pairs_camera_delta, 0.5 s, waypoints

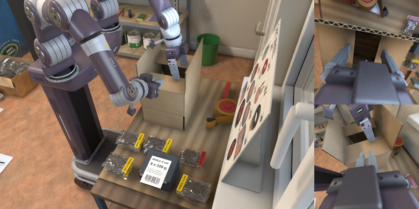R 1 -80 968, 46 -22 86, 87 31 -39, 14. L 96 -145 1083, 25 75 61, -36 66 -66, 94. Base. Camera 896, -6 -72 -69

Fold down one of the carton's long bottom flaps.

R: position x=-131 y=-45 z=+4 rotation rx=-5.4 ry=+5.6 rz=+11.2 grip=+1 | L: position x=-1 y=+1 z=+2 rotation rx=+0.1 ry=+0.0 rz=+0.0 | base forward=+0 left=+0 turn_left=+0.0
